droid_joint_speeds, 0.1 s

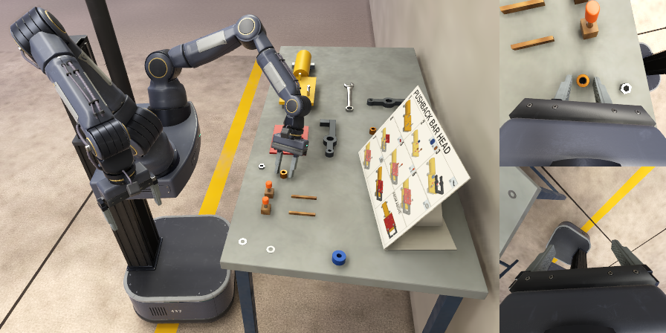R joints 26 -27 -35 126 -29 61 0, 99 -451 1019, 0 0 -100, -76 -65 0, 110. L joints -7 73 28 73 -24 50 -79, 478 -121 838, -22 -42 -88, -88 47 0, 40. Torso joints 535. Base. Camera 436 -1101 1712, -6 76 -65, 100 2 -7

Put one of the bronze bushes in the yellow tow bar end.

[0.00, 0.00, 0.00, 0.00, 0.00, 0.00, 0.00, 0.00, -0.58, -0.13, -0.44, 0.02, -0.29, 0.06, 0.56, 0.63, 0.000, 0.000, 0.000, 0.00]
